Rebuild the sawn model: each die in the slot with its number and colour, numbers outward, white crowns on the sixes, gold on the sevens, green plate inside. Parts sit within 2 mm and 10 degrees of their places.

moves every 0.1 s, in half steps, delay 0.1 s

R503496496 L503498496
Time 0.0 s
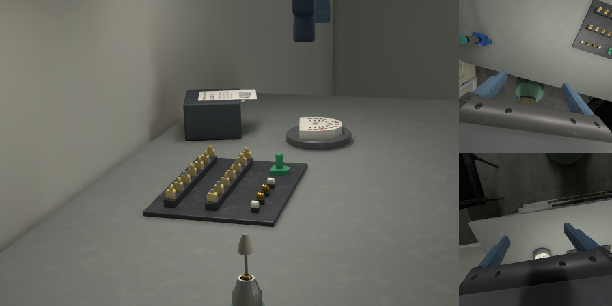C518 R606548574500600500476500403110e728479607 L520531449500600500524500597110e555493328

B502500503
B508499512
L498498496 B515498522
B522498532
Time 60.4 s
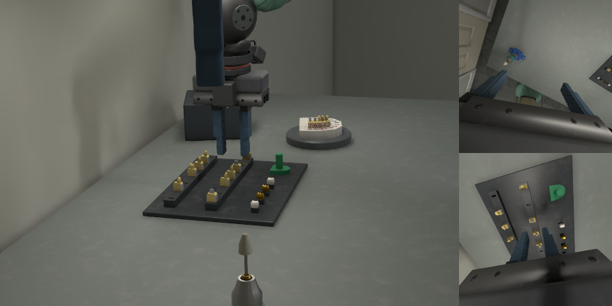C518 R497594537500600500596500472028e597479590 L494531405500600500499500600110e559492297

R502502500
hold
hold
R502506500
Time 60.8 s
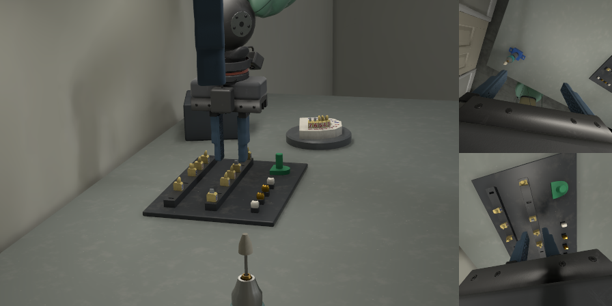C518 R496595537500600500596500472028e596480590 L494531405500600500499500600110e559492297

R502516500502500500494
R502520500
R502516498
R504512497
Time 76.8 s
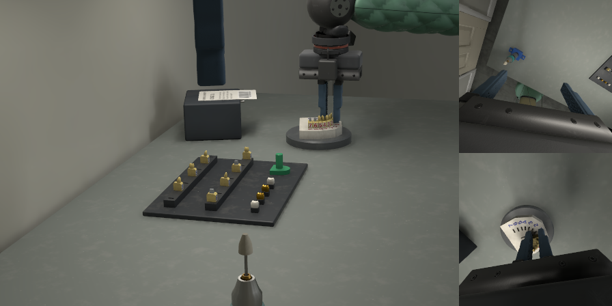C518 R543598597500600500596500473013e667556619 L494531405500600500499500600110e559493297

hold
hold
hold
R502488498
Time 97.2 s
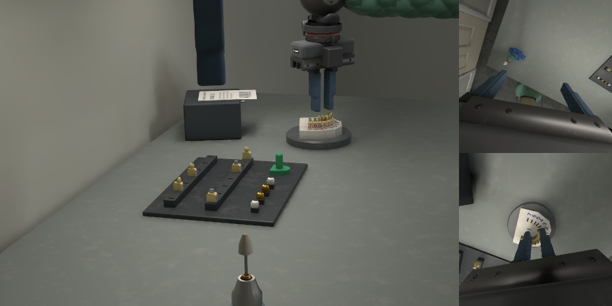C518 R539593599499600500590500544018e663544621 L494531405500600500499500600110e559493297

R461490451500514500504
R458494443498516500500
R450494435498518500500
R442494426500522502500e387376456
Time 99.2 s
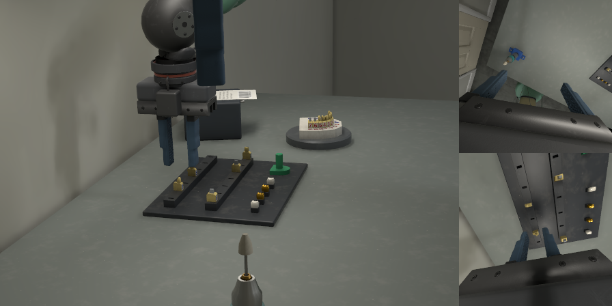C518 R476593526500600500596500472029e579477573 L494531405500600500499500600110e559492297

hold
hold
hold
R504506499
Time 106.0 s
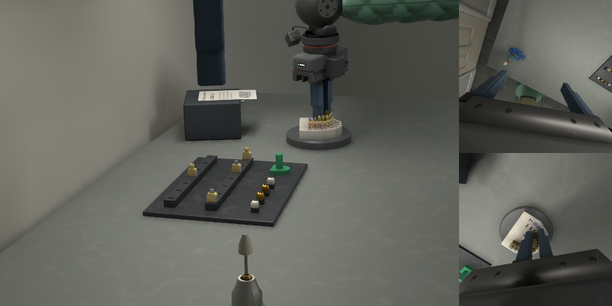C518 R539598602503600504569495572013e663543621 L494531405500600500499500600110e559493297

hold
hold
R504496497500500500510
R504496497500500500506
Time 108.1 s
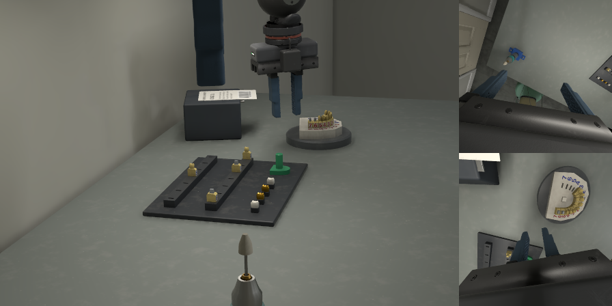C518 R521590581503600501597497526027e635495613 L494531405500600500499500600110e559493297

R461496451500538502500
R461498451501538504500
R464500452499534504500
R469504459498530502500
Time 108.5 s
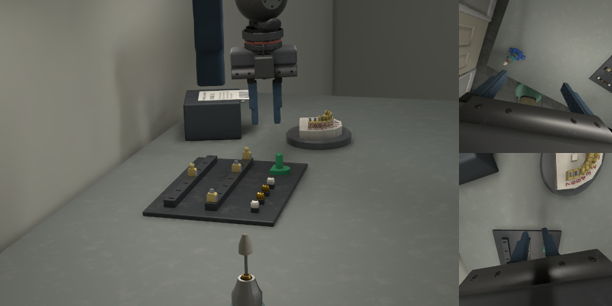C518 R511590571502600501600498497027e622486606 L494531405500600500499500600110e559493297

R473506467500526502500
R478510472500520502500
R488514482500512500500
R496512493
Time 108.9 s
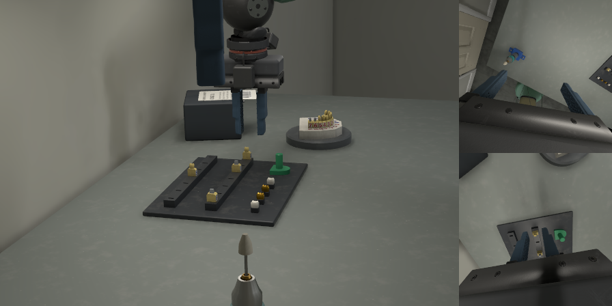C518 R504593562500600500597500474027e613482601 L494531405500600500499500600110e559492297

R502508498
hold
hold
hold
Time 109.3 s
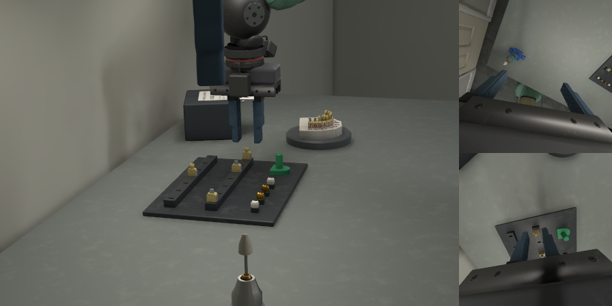C518 R503595561501600500596500472027e610483600 L494531405500600500499500600110e559492297

R504506497500500502500
R504516497500500502495
R502520500
R502518500
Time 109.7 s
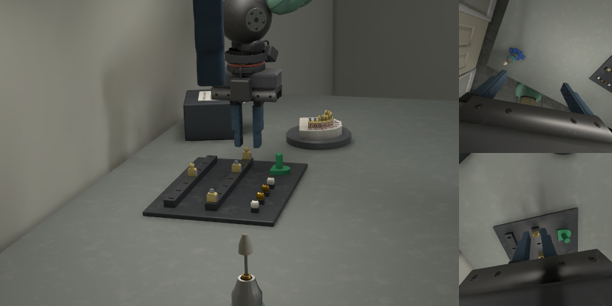C518 R503598561500600500596500472022e610483600 L494531405500600500499500600110e559493297

R502512500
R504506499
hold
hold
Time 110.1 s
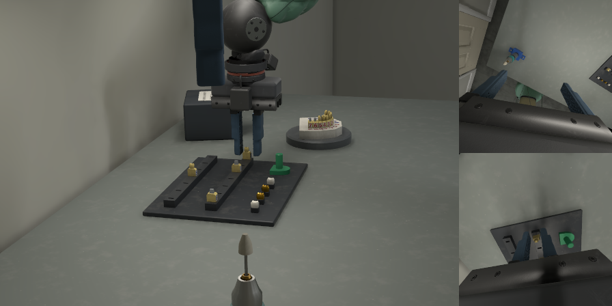C518 R503601561500600500596500472022e609485599 L494531405500600500499500600110e559492297

R502496498500500500478
hold
hold
hold
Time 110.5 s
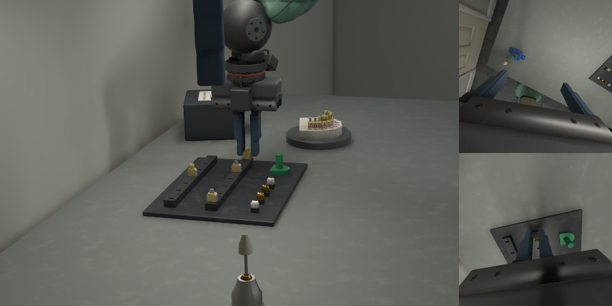C518 R503601561500600500596500472013e609485599 L494531405500600500499500600110e559492297

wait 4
R502492500
R502490500
R504486497
R504482497
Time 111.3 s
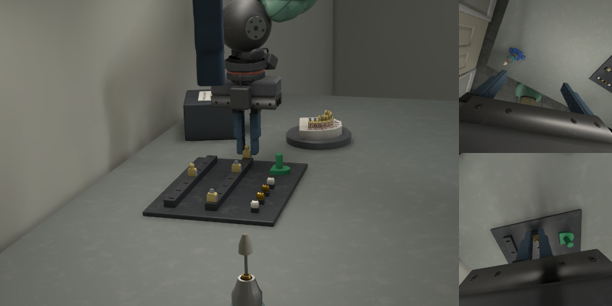C518 R503600561500600500596500472013e609485599 L494531405500600500499500600110e559492297

R502472500
R502462502500498500500
R507452503500488500500
R512446508500478500500
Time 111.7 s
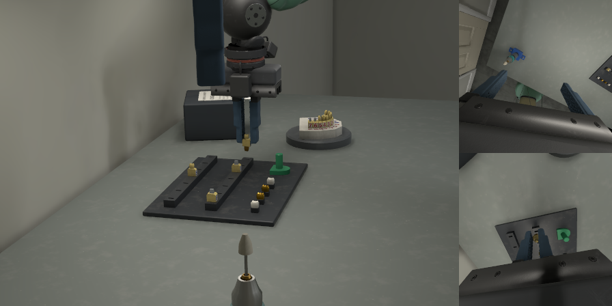C518 R503596561500600500596500473013e611483600 L494531405500600500499500600110e559492297

R520448518500470498500
R528458529502464498500
R532472536502464498500
R535480540500464498500
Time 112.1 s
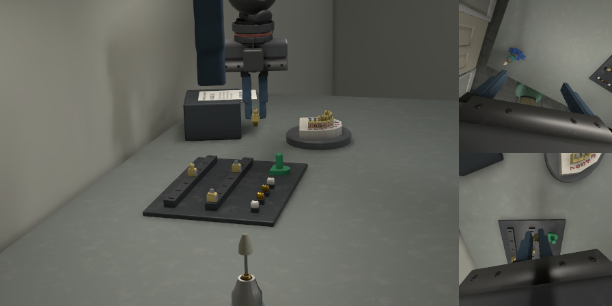C518 R507585566500600500600500497013e619484604 L494531405500600500499500600110e559492297

R537488541500462498500
R540494543502462500500
R540496543502464500500
R539496541502464498500
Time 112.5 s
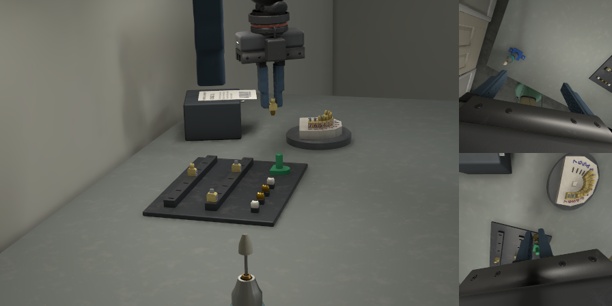C518 R515584575501600501597499526013e630490610 L494531405500600500499500600110e559493297

R537496541502462498500
R537496541502464498500
R540496543502464498500
R540496543502464500500e536548517
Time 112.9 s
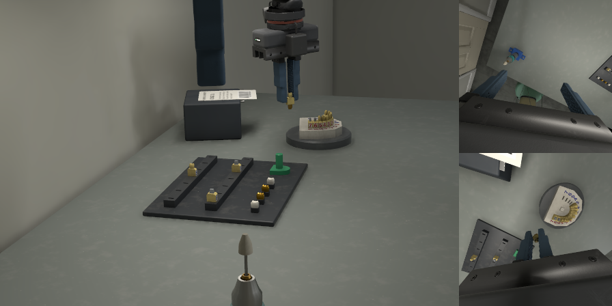C518 R522584584502600501588498548013e641500616 L494531405500600500499500600110e559493297

R540496543500462500500e534556515
R540498543502462498500e531552512
R537500541502464498500e531556510
R537502539502466498500
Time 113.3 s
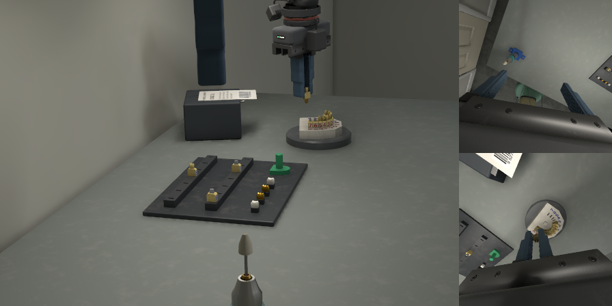C518 R531584595502600503568497573013e652516620 L495531405500600500499500600110e559493297

R536506535502468500500
R530510528502472500500
R521522520502480500500
R512530510502488500500
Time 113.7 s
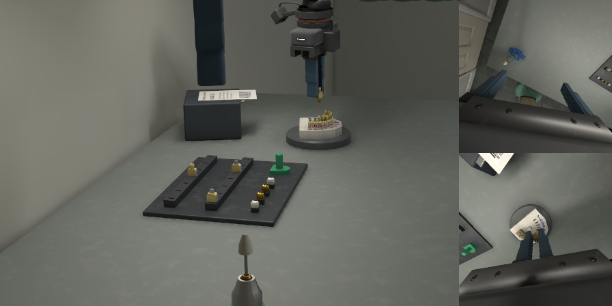C518 R537587602502600504550496587013e660537621 L494531405500600500499500600110e559493297

R506526501
R506516499
hold
R504498497
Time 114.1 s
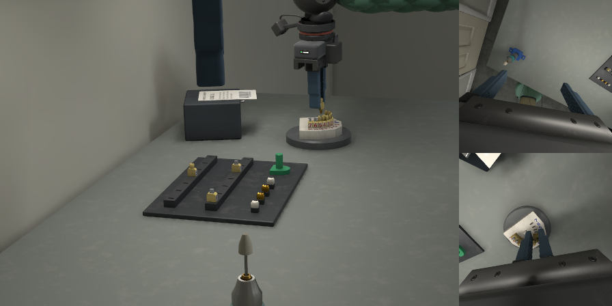C518 R537592603502600504547495588013e662541621 L494531405500600500499500600110e559493297

hold
hold
R505496497
R505500497498498500500
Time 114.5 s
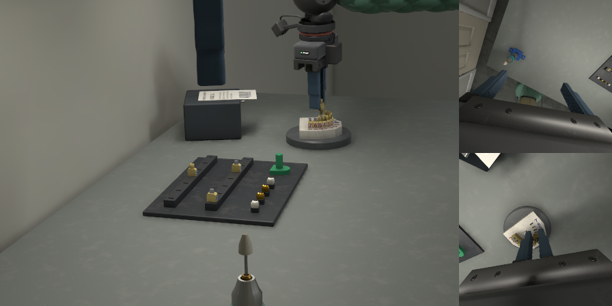C518 R537592603502600504547495588013e662541621 L494531405500600500499500600110e559493297

R505506497
R505508497
R507506496
R505506497
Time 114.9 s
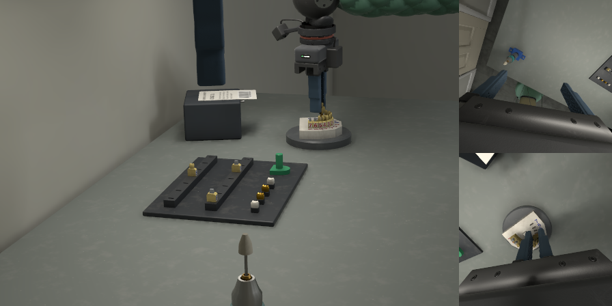C518 R538594603502600503546496589013e662542621 L494531405500600500499500600110e559493297

R504506497
R504506499
R506508499
R505508497
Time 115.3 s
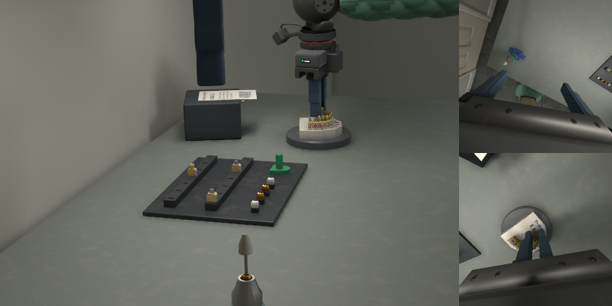C518 R538596603502600503546496589013e662542621 L494531405500600500499500600110e559493297

R505506497
hold
R504500497
hold
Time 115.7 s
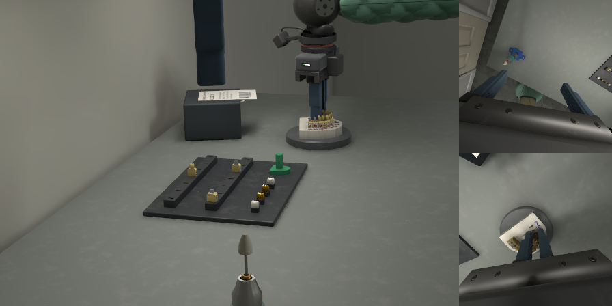C518 R538598603502600504546496589013e662543621 L494531405500600500499500600110e559493297

hold
R504496499
hold
hold
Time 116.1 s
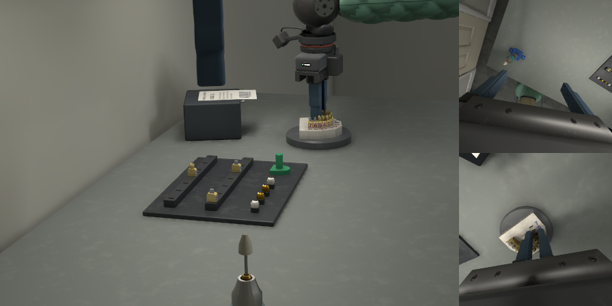C518 R538598603502600503546496589013e662542621 L494531405500600500499500600110e559493297

hold
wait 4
R504496499500500500510
R504496499500500500505
hold
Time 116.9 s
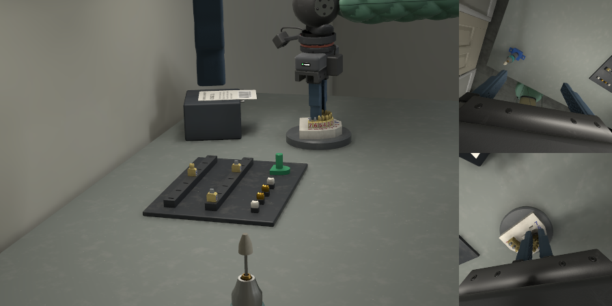C518 R538598603502600503546496589013e662542621 L494531405500600500499500600110e559493297

hold
hold
R505490497
R505484495
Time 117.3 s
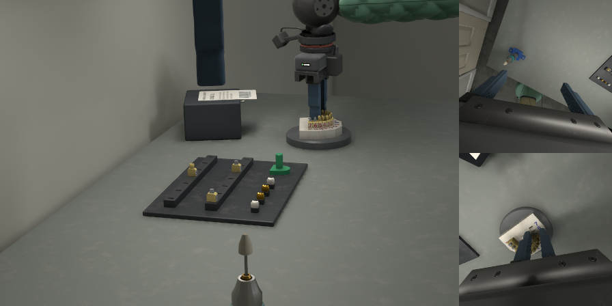C518 R538598603502600503546496589018e662542621 L494531405500600500499500600110e559493297

R500472490500502500500
R490458482500504500504
R479462470500512500500
R467474458500524500500e435336493
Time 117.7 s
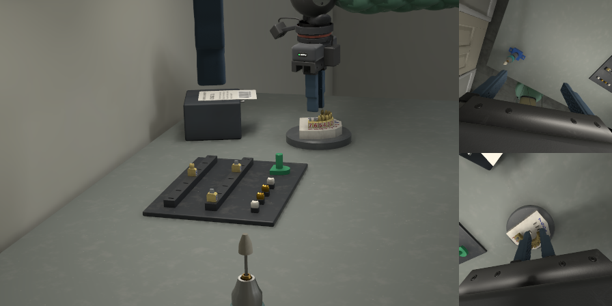C518 R536592601502600503549496587022e660538621 L494531405500600500499500600110e559493297

R459486451500532500503
R456494446498534500500
R454494444498534502500
R454496444498536502500
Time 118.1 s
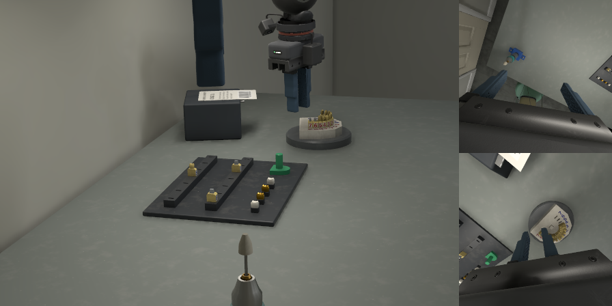C518 R526590590503600502568496574025e647509619 L494531405500600500499500600110e559493297

R454496444498536502503
R454496446498536502500
R454494444498536502500
R454496444500536502500
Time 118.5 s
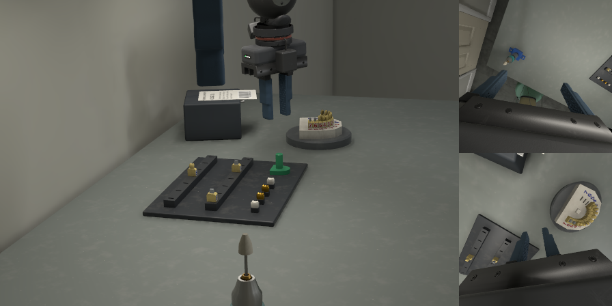C518 R515590578502600501585497552028e632494612 L494531405500600500499500600110e559493297

R454496446500536502500
R454496446498536502500
R452494445498536502500
R454496446500534502500
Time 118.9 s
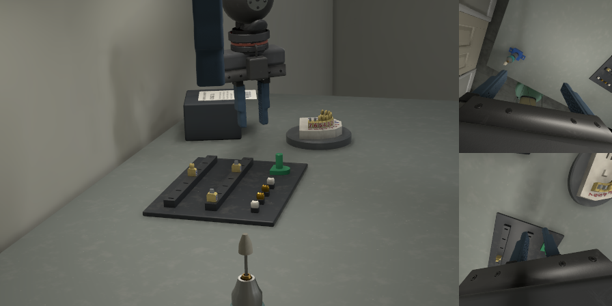C518 R506590568502600501595498531028e617485604 L494531405500600500499500600110e559493297

R454494446500534502500
R452496445500536502500
R454496448500536502500
R454498446498536502500
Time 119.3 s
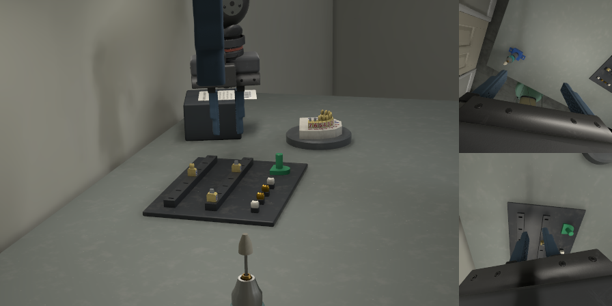C518 R495590557501600501600499505028e603479594 L494531405500600500499500600110e559492297

R457500450500532502500
R462502457500528502500
R470504463500522502500
R475512468500516502500
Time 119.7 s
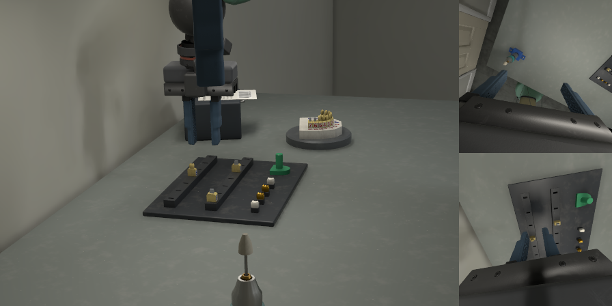C518 R484591545500600500598500478028e592476585 L494531405500600500499500600110e559492297

R483516477500510500500
R491512488
R499508496
hold
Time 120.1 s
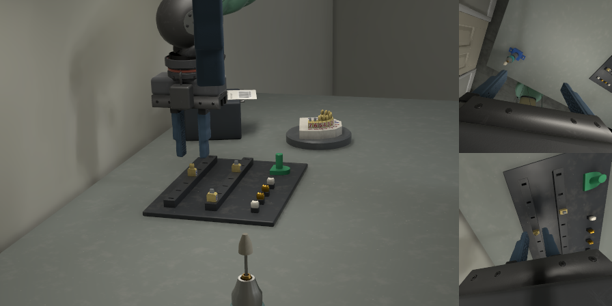C518 R481595542501600500596500472028e586477580 L494531405500600500499500600110e559492297

R504496499
hold
hold
R502506498500500502500
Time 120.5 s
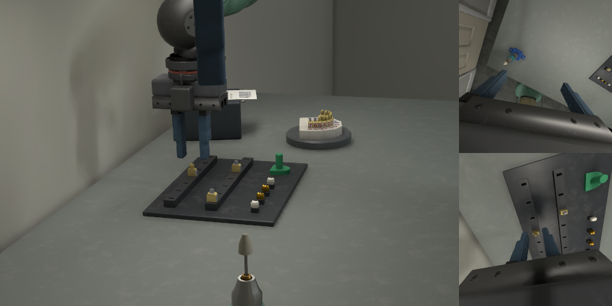C518 R481595542500600500596500472028e586477580 L494531405500600500499500600110e559492297

R502516500500500502494
R502522500
R502518500
R502512498
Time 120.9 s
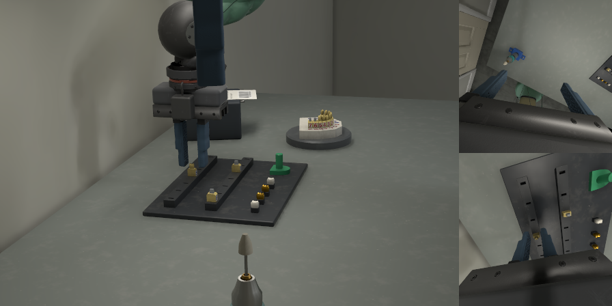C518 R480599542500600500596500472022e585479580 L494531405500600500499500600110e559492297

R504506497
hold
hold
R502496500500500500478
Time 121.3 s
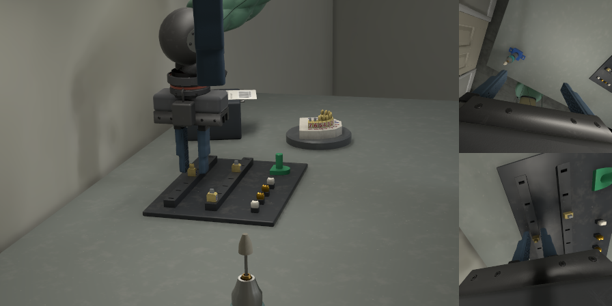C518 R481601542500600500596500472022e584480580 L494531405500600500499500600110e559492297

hold
hold
hold
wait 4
R502492498
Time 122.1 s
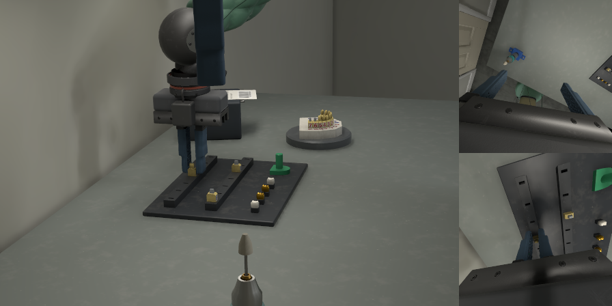C518 R481601542500600500596500472013e584480580 L494531405500600500499500600110e559492297

R502488498
R502486498
R504482499
R504472499
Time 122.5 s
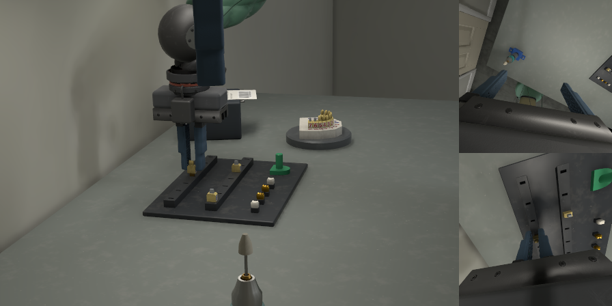C518 R481600542500600500596500472013e584479580 L494531405500600500499500600110e559492297

R504460501500498500500
R509446506500488500500
R518438517500478500500
R531444532500470500500e529496523
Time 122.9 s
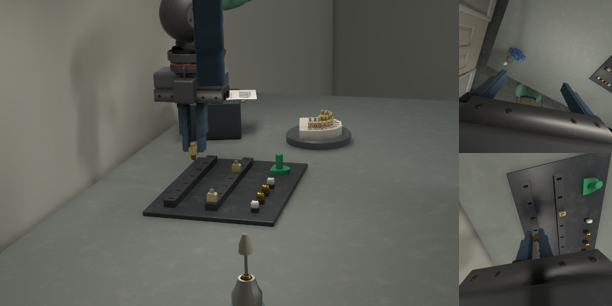C518 R481593542500600500597500476013e588477582 L494531405500600500499500600110e559492297

R544460544500466500500
R549478549500462500500
R550490553502462498500
R550494553502462498500
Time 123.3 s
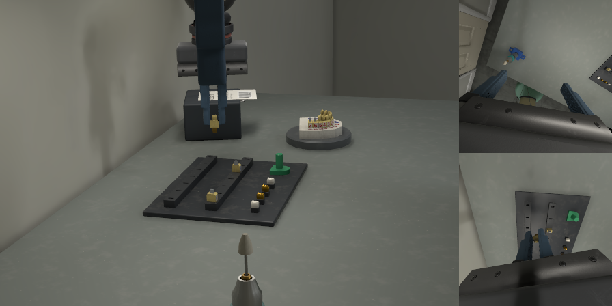C518 R489584551499600500600501501013e600476591 L495531405500600500499500600110e559492297

R550496553500462500500
R552496553500462500500
R552496555502462500500
R552496553502462500500
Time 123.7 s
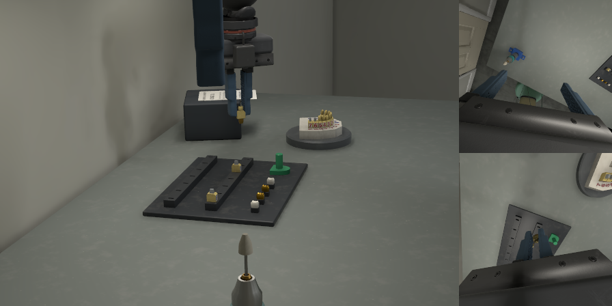C518 R501584565500600500594500533013e613482601 L494531405500600500499500600110e559492297

R552496555500462500500
R552496555500464500500
R552496553500462500500
R552496553502462500500
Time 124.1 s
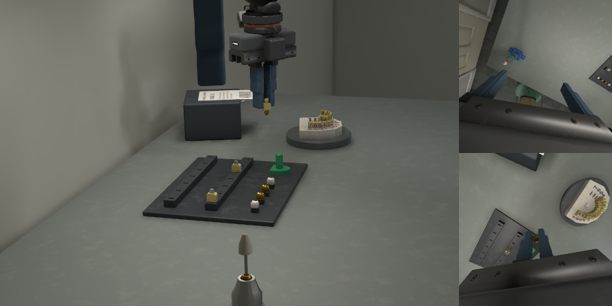C518 R512584577499600500581501558013e628491610 L494531405500600500499500600110e559492297

R552496555502462498500
R552496555500462498500
R552496555500462500500
R554500554502462500500
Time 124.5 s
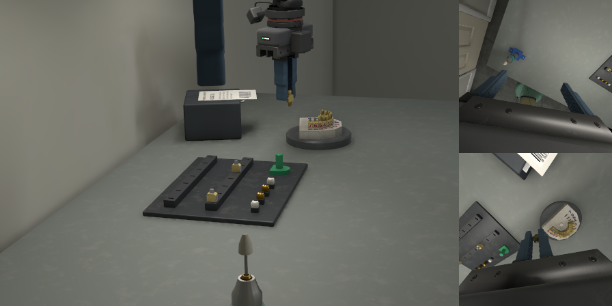C518 R521584587500600500564500577013e643504617 L494531405500600500499500600110e559493297

R551500551502464500500
R547504547500468500500
R543512542500472498500
R532524528502480498500
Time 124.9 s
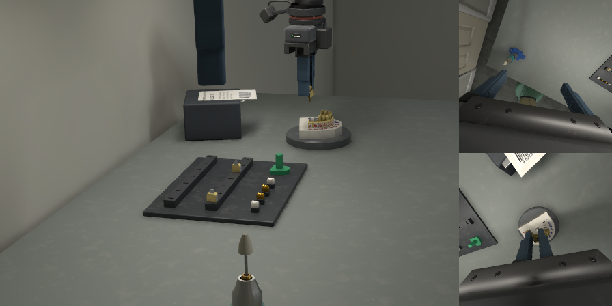C518 R531585599499600499541501591013e657527621 L494531405500600500499500600110e559493297

R519530514502488500500
R509526504
R506518501
hold
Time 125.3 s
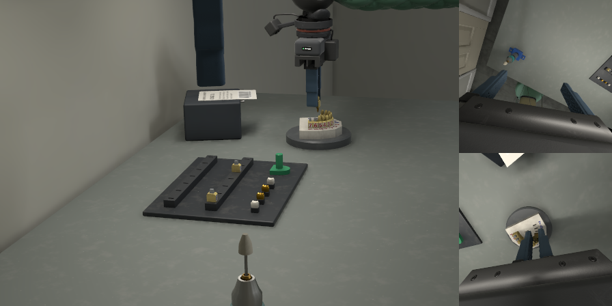C518 R535592603500600500531500595013e661539621 L494531405500600500499500600110e559493297

hold
R504496497
hold
hold
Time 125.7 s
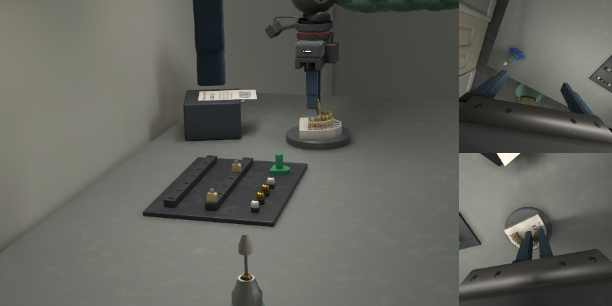C518 R536592603500600500531500595013e662540621 L494531405500600500499500600110e559493297

R505500497
R506504499
R506508499
R505508497
